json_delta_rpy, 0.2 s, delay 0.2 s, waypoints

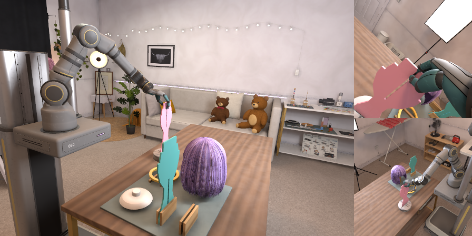R 355 387 294, 26 10 -96, 96 4 26, 0, tips 18 53 95, 18 62 106, 4 63 105. Base. Camera 874 -575 522, -40 88 -25, 90 42 5

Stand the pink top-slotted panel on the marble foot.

{"arm": {"position": {"x": 0.3, "y": 1.0, "z": -11.1}, "rotation": {"roll": 1.2, "pitch": -0.1, "yaw": -2.5}, "thumb": {"thumb_x": -0.3, "thumb_y": 4.1, "thumb_z": -3.5}, "index": {"index_x": 0.2, "index_y": -4.9, "index_z": -0.5}, "middle": {"middle_x": -0.4, "middle_y": -3.8, "middle_z": -1.3}}, "base": {"forward": -1.0, "left": 0.4, "turn_left": 0.0}}
